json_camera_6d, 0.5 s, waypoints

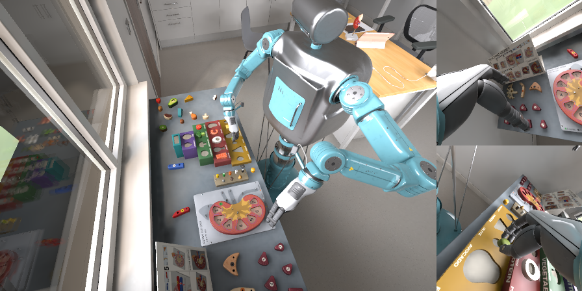R 93 -52 1255, 4 61 79, 17 78 -60, 13, tips 15 31 125, 25 59 126, 6 61 125. L 201 198 670, 4 61 79, 74 -55 39, 96, tips 15 12 123, 21 -106 124, 4 -106 125. Base. Camera 1032, -4 -61 -79
{"right": {"position": [0.093, -0.052, 1.255], "rotation": [0.985, -0.158, 0.072, 0.170, 0.779, -0.604], "gripper": 0.013, "thumb": [0.015, 0.031, 0.125], "index": [0.025, 0.059, 0.126], "middle": [0.006, 0.061, 0.125]}, "left": {"position": [0.201, 0.198, 0.670], "rotation": [-0.676, -0.569, 0.468, 0.736, -0.552, 0.391], "gripper": 0.096, "thumb": [0.015, 0.012, 0.123], "index": [0.021, -0.106, 0.124], "middle": [0.004, -0.106, 0.125]}, "base": [0.000, 0.000, 0.000]}

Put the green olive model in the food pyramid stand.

{"right": {"position": [0.099, -0.033, 1.262], "rotation": [0.976, -0.194, 0.096, 0.212, 0.766, -0.607], "gripper": 0.000, "thumb": [0.016, 0.043, 0.121], "index": [0.023, 0.051, 0.124], "middle": [0.006, 0.056, 0.124]}, "left": {"position": [0.201, 0.198, 0.669], "rotation": [-0.675, -0.570, 0.468, 0.737, -0.551, 0.391], "gripper": 0.096, "thumb": [0.015, 0.012, 0.123], "index": [0.021, -0.106, 0.124], "middle": [0.004, -0.106, 0.125]}, "base": [0.000, 0.000, 0.000]}
